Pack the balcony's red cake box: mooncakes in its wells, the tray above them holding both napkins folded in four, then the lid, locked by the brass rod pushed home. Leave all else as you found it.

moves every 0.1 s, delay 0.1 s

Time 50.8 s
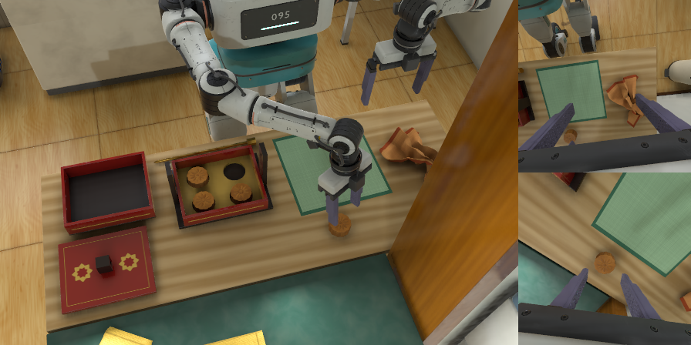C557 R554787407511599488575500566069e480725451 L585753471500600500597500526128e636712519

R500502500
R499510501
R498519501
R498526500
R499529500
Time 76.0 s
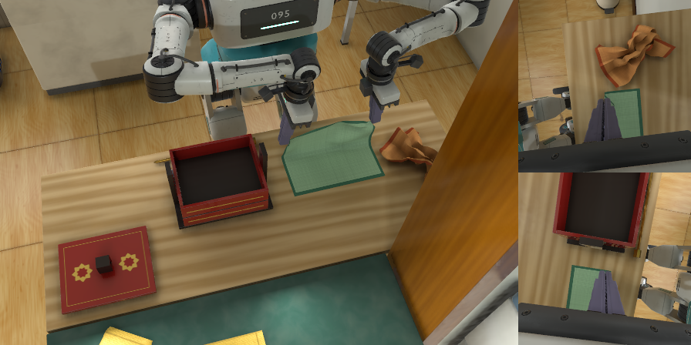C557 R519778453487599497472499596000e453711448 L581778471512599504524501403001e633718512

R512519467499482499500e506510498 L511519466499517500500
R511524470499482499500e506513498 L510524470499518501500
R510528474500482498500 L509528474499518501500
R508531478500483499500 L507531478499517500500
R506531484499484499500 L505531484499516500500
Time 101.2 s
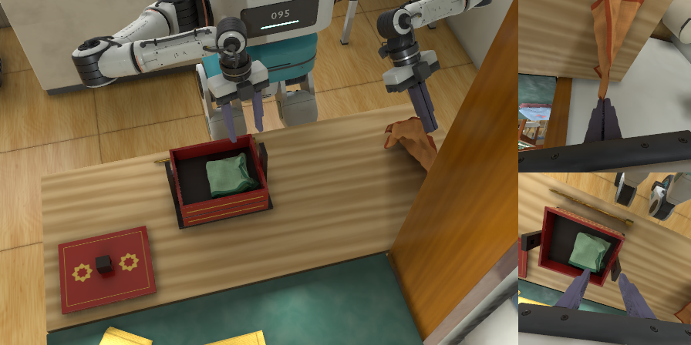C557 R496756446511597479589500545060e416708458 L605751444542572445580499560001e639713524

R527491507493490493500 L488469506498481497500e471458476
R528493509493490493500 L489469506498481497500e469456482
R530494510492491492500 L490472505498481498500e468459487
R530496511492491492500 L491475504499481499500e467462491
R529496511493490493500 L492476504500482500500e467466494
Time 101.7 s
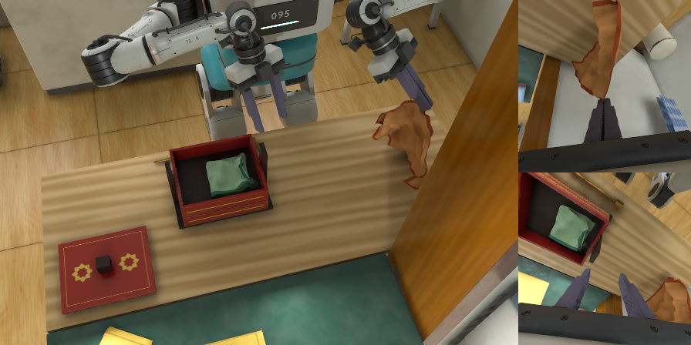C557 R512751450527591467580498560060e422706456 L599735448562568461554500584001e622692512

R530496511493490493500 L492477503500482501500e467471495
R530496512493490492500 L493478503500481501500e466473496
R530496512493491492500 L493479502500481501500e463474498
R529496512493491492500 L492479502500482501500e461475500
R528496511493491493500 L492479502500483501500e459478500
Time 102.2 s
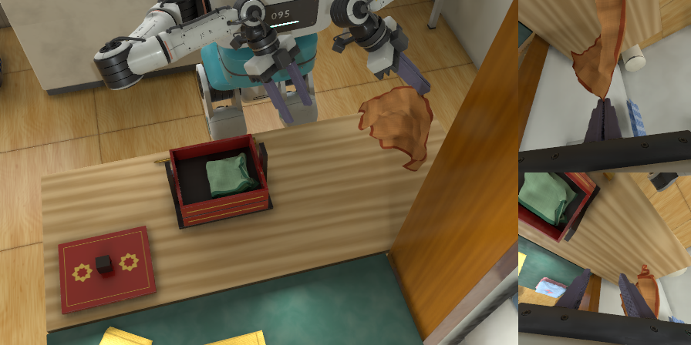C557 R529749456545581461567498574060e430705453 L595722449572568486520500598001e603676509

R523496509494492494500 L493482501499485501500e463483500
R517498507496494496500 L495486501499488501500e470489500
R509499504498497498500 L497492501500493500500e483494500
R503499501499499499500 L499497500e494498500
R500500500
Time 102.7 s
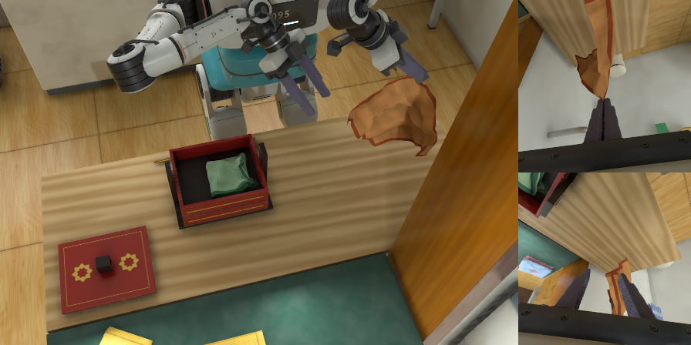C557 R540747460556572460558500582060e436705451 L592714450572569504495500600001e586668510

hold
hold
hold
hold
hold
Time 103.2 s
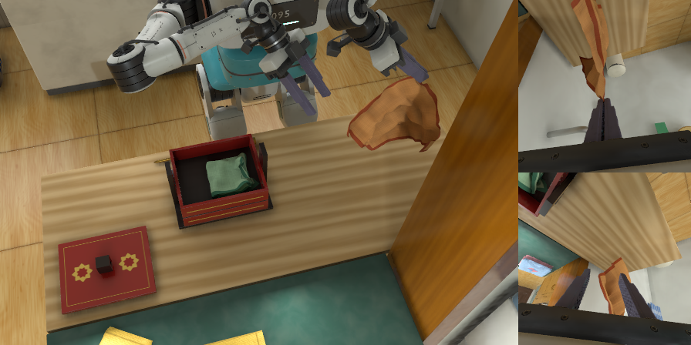C557 R540747460557572460557500582060e436706451 L592714450572569504495500600001e585668510

hold
hold
hold
hold
hold
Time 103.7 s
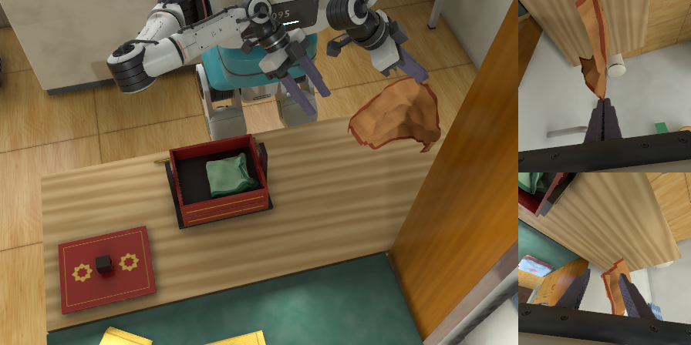C557 R540747460557572460557500582060e436706451 L592714450572569504495500600001e586668510

hold
hold
hold
hold
hold
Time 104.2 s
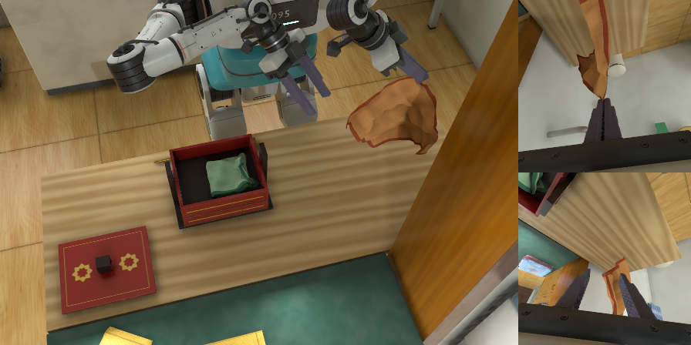C557 R540747460557572460557500582060e436706451 L592714450572569504495500600001e586668510

hold
R503500498500495500476
R505500496500490500500
R506501495500486500500
R507502495500483500500
R508501494500482500500
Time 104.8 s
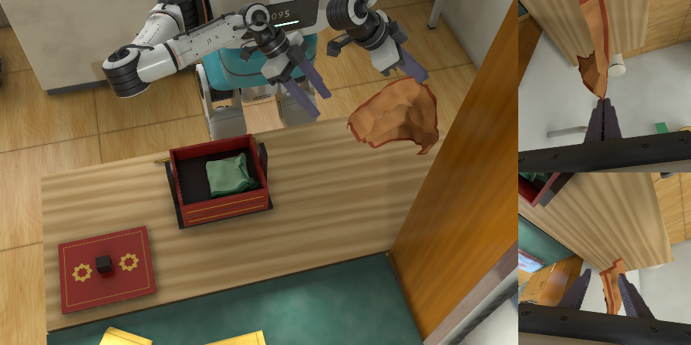C557 R541748459561572468546500589045e432710451 L592714450572569504495500600001e586668510

R507501494500483499500
R507501495500483499500e491513500
R507501495500482500500e496511499
R507501494500482500500e500512498
R507501494500482500500e504512497
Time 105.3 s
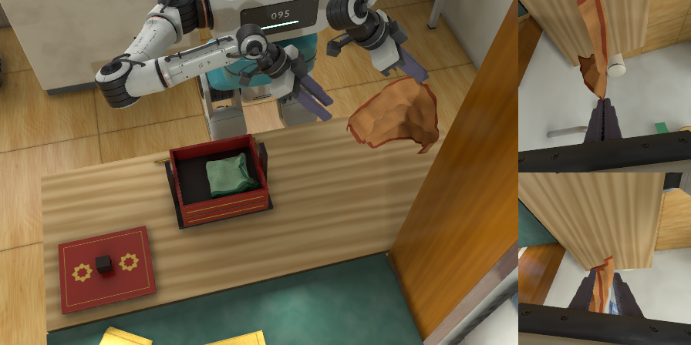C557 R545748455569572490514500599036e427718451 L592713450572569504495500600001e586668510

R506501495500482500500
R506502496499483500500
R506503496499483500500
R506502497500483499500
R507504497500486499500
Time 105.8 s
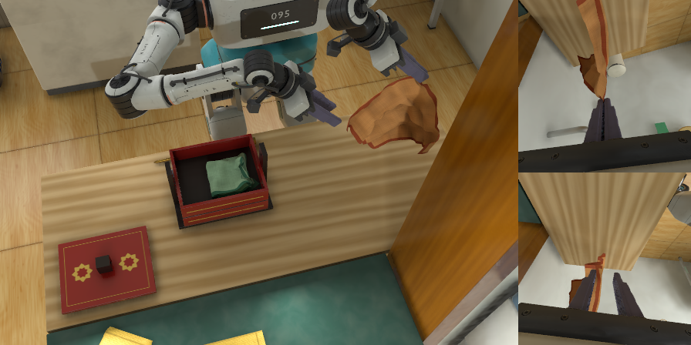C557 R549749453568572514481500598036e432724449 L592714450572569504495500600001e586668510

R509507498499489500500
R512512502499494500500
R515516504
R515516505
R513514505
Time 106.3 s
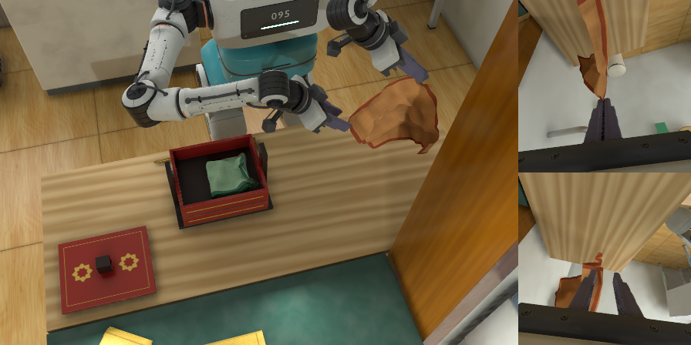C557 R554754453565572525464500593036e440729447 L592714450572569504495500600001e586668510

R507509503
hold
hold
hold
hold
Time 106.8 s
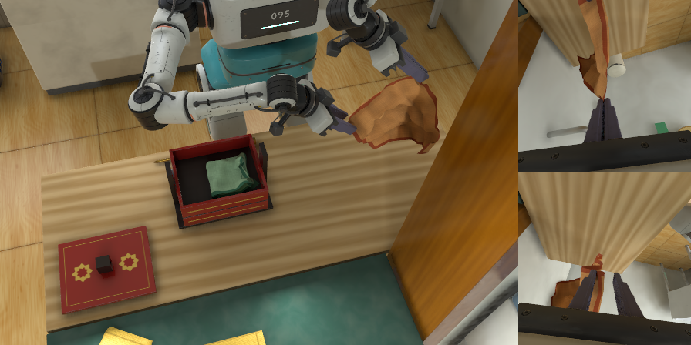C557 R558758454565572525465500593036e442731446 L592714450572569504495500600001e586668510

hold
hold
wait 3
R501503499500500500464
R501505498
Re499498500
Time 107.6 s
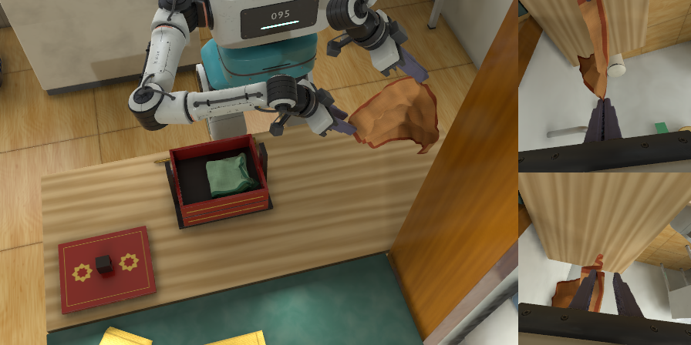C557 R558759454565572524465500594036e442731446 L592714450572569504495500600001e586668510

R501501499
hold
hold
hold
hold
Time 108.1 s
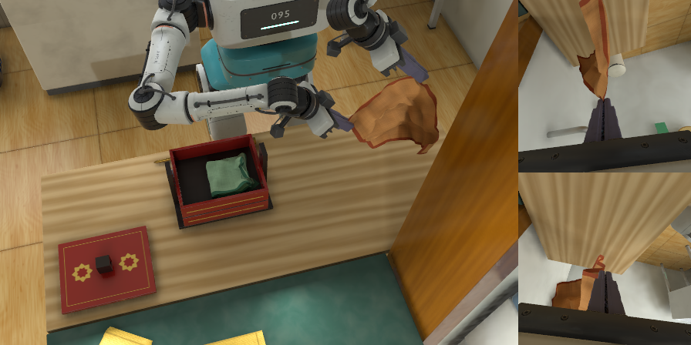C557 R558760453565572524465500594002e442730446 L592714450572569504495500600001e586668510

hold
hold
hold
hold
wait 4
R494498495499501505500 L500505499500499504500e501499502
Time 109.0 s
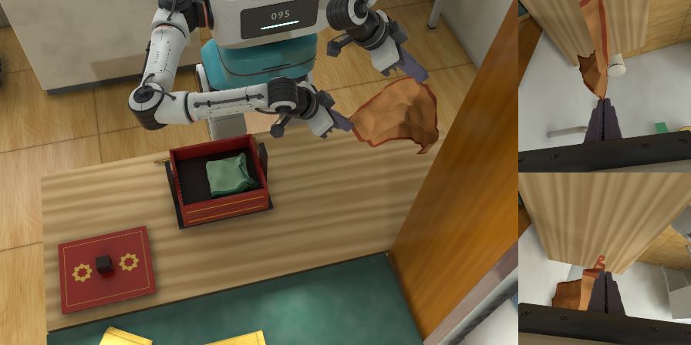C557 R558760453565572524465500594002e442730446 L592714450572569504495500600001e586668510

R489497489497502509500 L500511497499498509500e502499503
R485495483495502513500 L500516495498496512500e508502501
R481494480494502516500 L500519494498496514500e515506498
R480492479494503517500 L500521494498496516500
R480491479494504518500 L500520494498496516500
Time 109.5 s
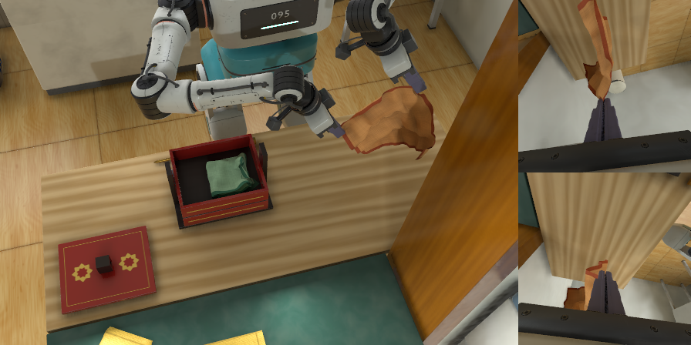C557 R550757446549586517468499595002e446721446 L592721448557582506490500599001e589669510

R481487479494503518500 L500522493497496516500
R482485479494503517500 L500524492497496517500
R484483480494503517500 L500526492497496518500
R485482480494503518500 L500526492496496517500
R487485482494503518500 L500526493496496517500
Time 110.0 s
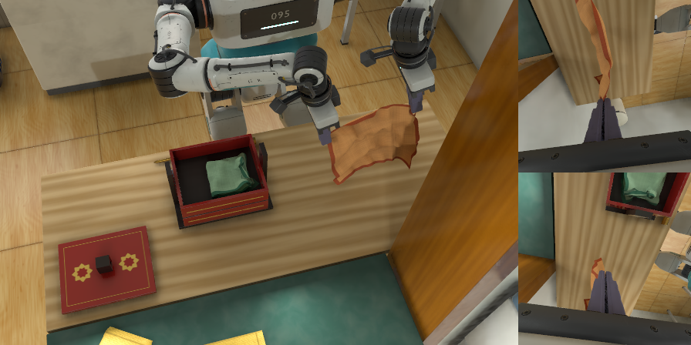C557 R540749434519598506474499597002e457707449 L591734444527596505482500598001e602676509

R488493486495503516500 L499527495496496516500
R491512492497502510500 L499537498498498510500
R494530499e495510495 L498546503499499504500
R493539513e482513492 L496546515
R491538529 L493540528
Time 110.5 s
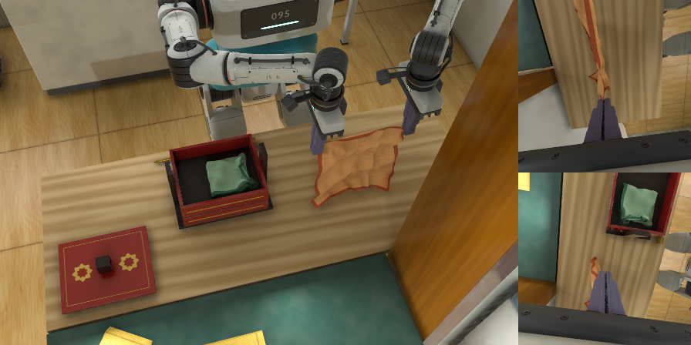C557 R535755430499600500478499597002e466703451 L591755444508600502477500597001e615685510

R490534539 L491533537
R489531541 L489529541e516501521
R489526541 L489525542
R489522541 L490521541
R490518540e494503499 L490517540
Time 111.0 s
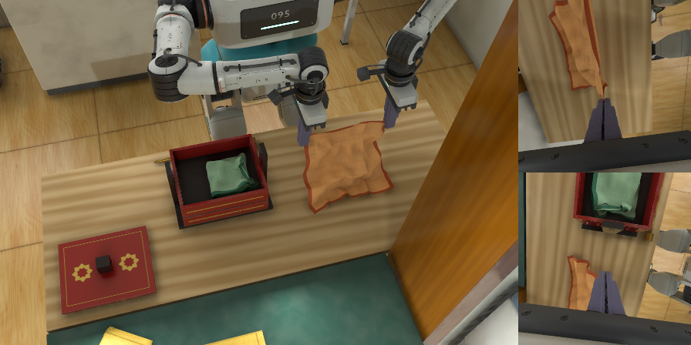C557 R530772452500600500477500597002e456710448 L586771465508600501477501597001e625688520

R490515538 L490514539
R491512534 L491511534
R493510527 L493509526e504499510
R496505515 L496505515
L499502505
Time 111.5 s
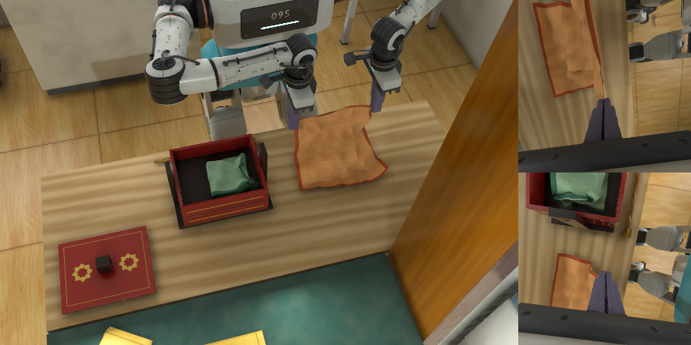C557 R526779469500600500477500597002e454711448 L582778482508600501477501597001e630689529

hold
L500500500501500500500
hold
hold
hold
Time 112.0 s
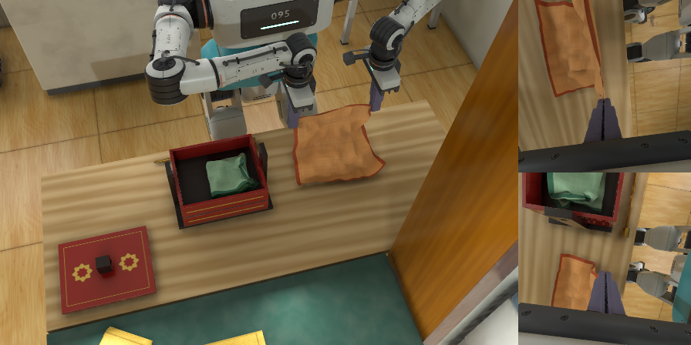C557 R525779470500600501477499597002e454711448 L582778483508600502477500597001e630688529

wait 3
R502500492501500500500 L502499490502500501500
R504501483503501501500 L504499480504501502500
R506504473506502502500 L507503469506501503500
R507508467508502502500 L508507463507501504500
R507513466509502503500 L508513461508501505500
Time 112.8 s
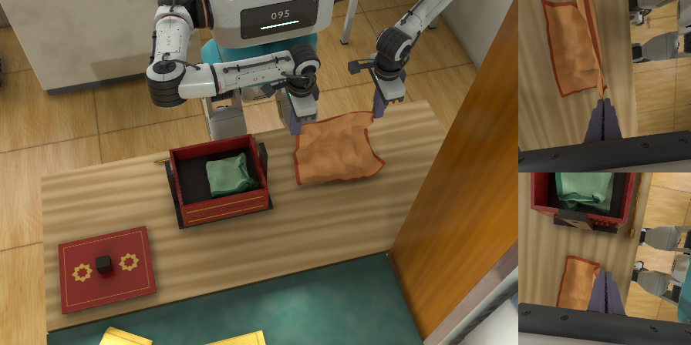C557 R527779463498600506479494598002e454714447 L583778475506600508478494597001e628690523

R506516469510502503500 L508517464509501505500
R506516475511502503500 L507518471510502506500
R504514482511502503500 L504516479511502507500
R503511488509502503500 L503512486510501506500e486516476
R502507491507502502500e513506501 L502509491507501504500
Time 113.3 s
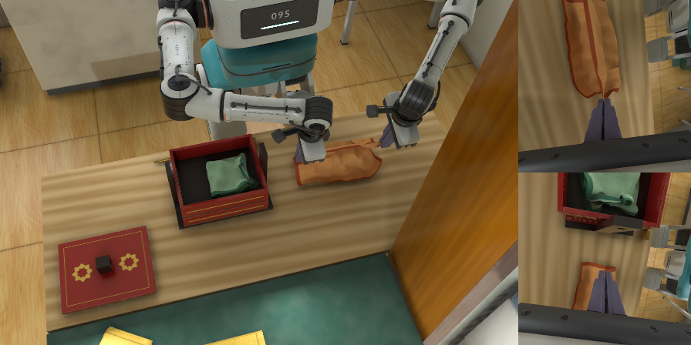C557 R530787448494596527483472595002e461723446 L586787458496596528483472595001e621701504

R501504496e505500501 L501504495
Re501499500
hold
R500499500
hold
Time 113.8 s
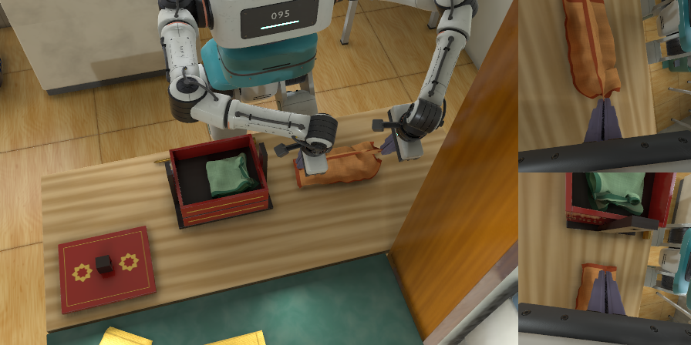C557 R530789446492594533485466593002e464725446 L587789455493594534485466593001e618704500

hold
L500500500
hold
hold
hold
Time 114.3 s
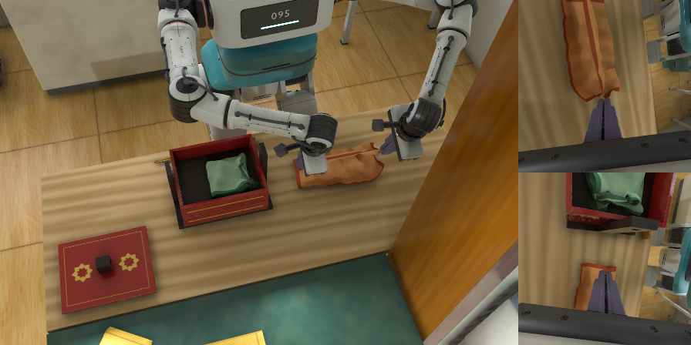C557 R530789446493594533485466593002e464725446 L587789455493594533485466593001e618704500

R501507497500501501500 L501508496500501501500e501511496
R502514493500502501500 L502516491500502501500e501520493
R503519490 L503520489
R502520489500501500500 L502520488500501500500
R502520490 L502520487
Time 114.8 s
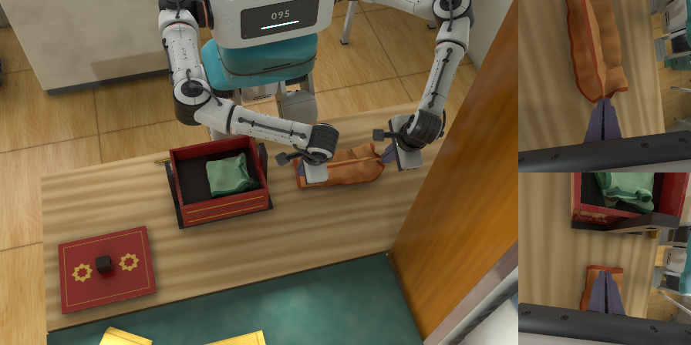C557 R531795442492594533487466593002e466727447 L588795451492594534487466593001e618710497

R503519490 L502519487
R503517490 L502517488
R502514492 L502514490
R501508496 L502508494
L501503498
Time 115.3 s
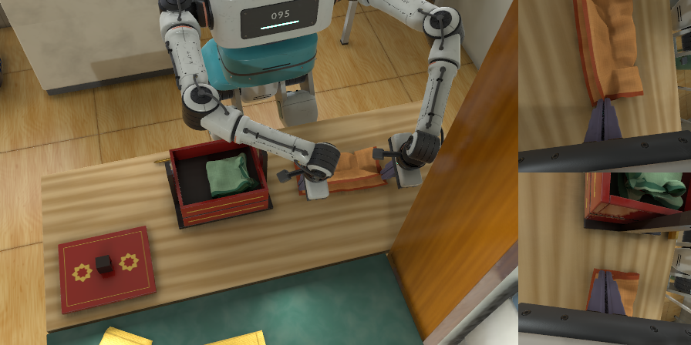C557 R532805437492594533488466593002e470733447 L589805445492594534488465593001e613718491

hold
R500500499
hold
hold
hold
R499500497 L500499496
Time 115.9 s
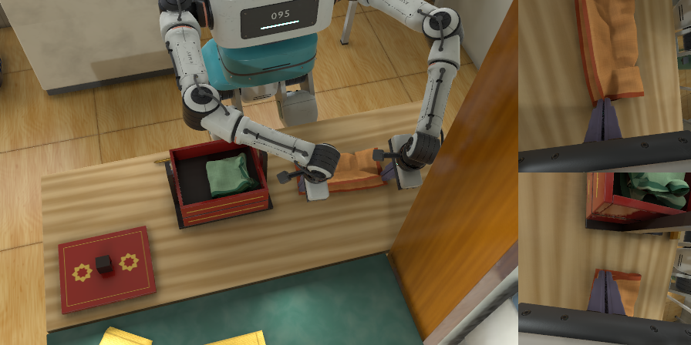C557 R532805437492594533488466593002e470733448 L589805445493594533487466593001e613718491

R499500495 L500499492
R499500496 L499500494
L500501498
hold
hold
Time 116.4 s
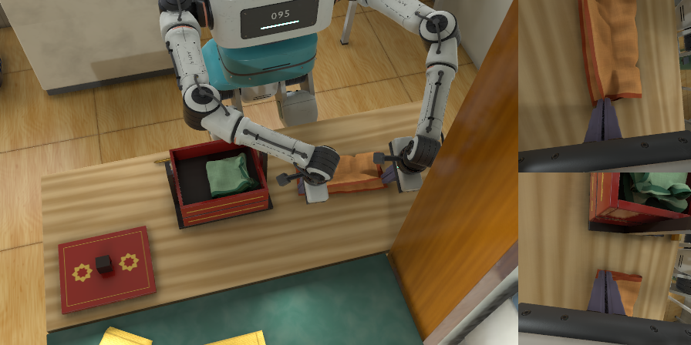C557 R531805436492594533487466593002e470733448 L589805443492594533487466593001e611719490

hold
R500500500500500500516 L500500500500500500517
hold
hold
hold
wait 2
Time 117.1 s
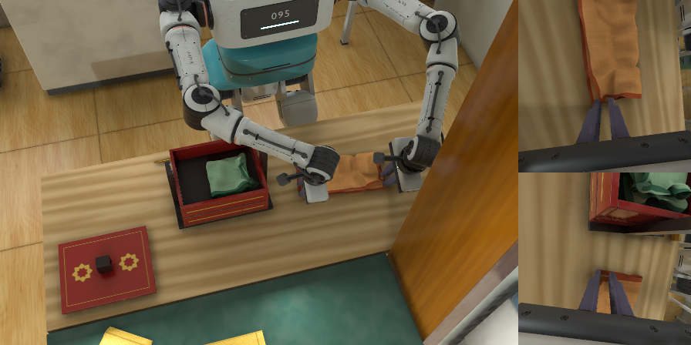C557 R531805436492594533487466593018e470733448 L589805443492594533488466593018e611719490

hold
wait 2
R500487500500500500518 L500487500500500500518
R500475501500502500500 L500475501500502501500
R501471504499508501500 L499471504498508501500
R502476507497515503500e490482498 L498475507497515502500e505480508
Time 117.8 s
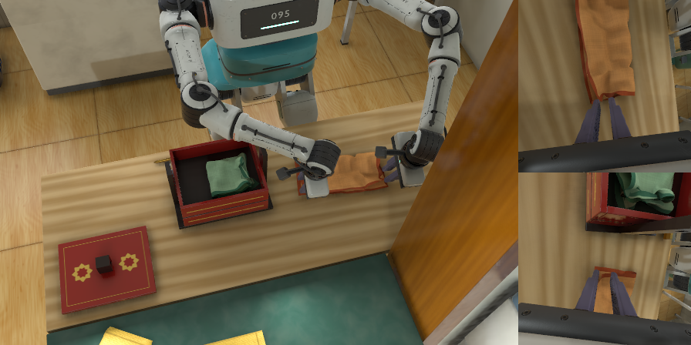C557 R532798436493594533490466594034e470731447 L589798443493594533490466594024e611717491

R502485507495523504500e485483498 L497484507495523503500
R502494506494530504500 L498494506494530504500
R502499506494533504500 L498500506493533504500
R502501506493533504500 L497501506493533504500
R502502507493533504500 L497502507493533504500e512495512
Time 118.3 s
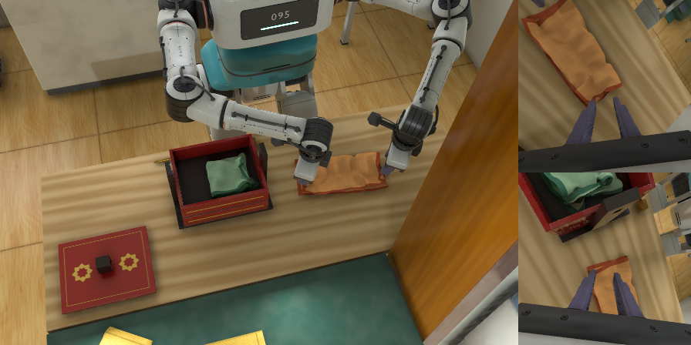C557 R533792440501597524540477589036e462724446 L587792447501597524540478589036e617710496

R502503508493534504500 L496503507493533505500e512496512
R501503508494534504500 L496503508494533505500e514499514
R501503508494534504500 L496502508493533504500e514501515
R501502508493534505500 L495502507493533504500e514503515
R500502507493532505500 L494502507493532504500e513502515
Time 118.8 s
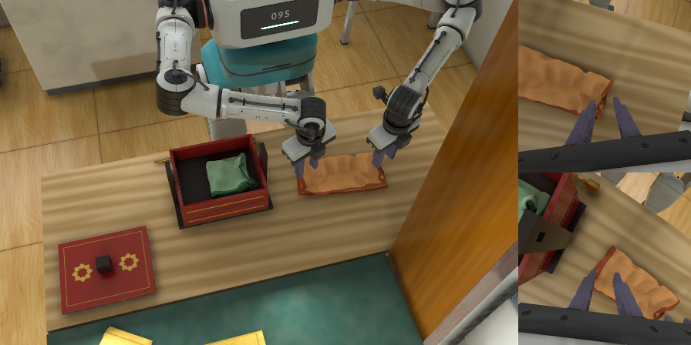C557 R534794444503600508590494544036e458717447 L585794451503600507590494543036e626709505

R500502506494528503500 L495503507494528504500
R500502505496523503500 L497502505496522503500
R501501504498513502500e505493502 L498501503498512502500
R500500501
L500500500500500500500
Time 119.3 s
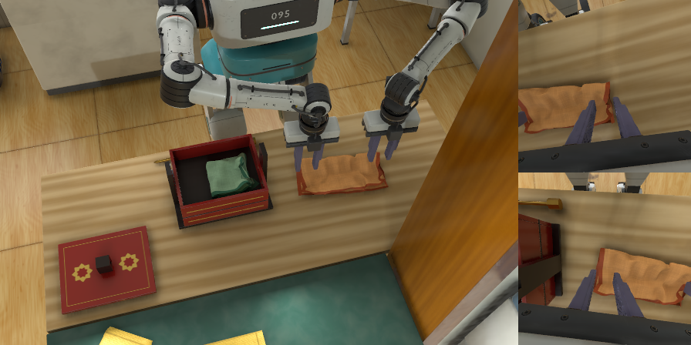C557 R534795446499600500599500512036e460714447 L583795453500600500599501512036e630710510

R500500500500500500500
hold
R500500500
L500501499
L501507496500500502500
L503513493500500503500
L503518494500500503500
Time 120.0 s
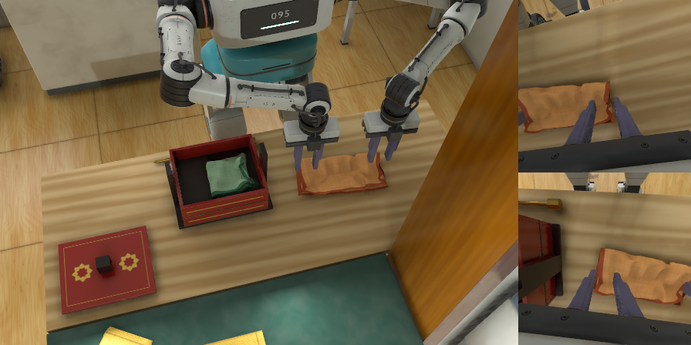C557 R534795446500600500599500512036e461713448 L584796453499600500599501512036e630711510

L501520497
L500518499
L500513499
L500511500
L500509500
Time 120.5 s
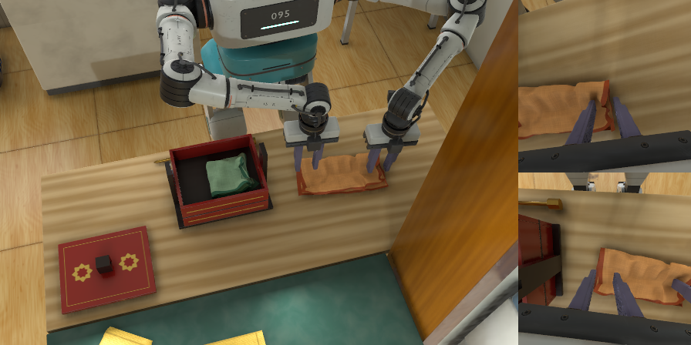C557 R534795446500600500599500512036e460713447 L584805451496600500599504512036e630716508

L500506500
L500504500
hold
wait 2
L500504500500500501464
hold
